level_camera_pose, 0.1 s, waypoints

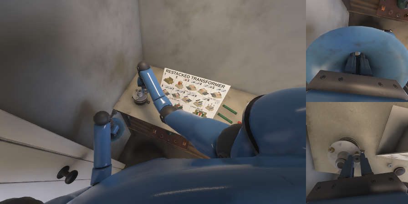R -55 685 540, 0 100 0, 100 0 -4, 22. L -249 745 240, 0 100 0, 92 0 -40, 13. Base. Head -17 57. Camera 798, 0 84 54, 100 0 0
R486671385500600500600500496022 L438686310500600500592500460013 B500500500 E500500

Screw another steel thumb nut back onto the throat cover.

R486673385500600500600500496000 L438686310500600500592500460018 E504500
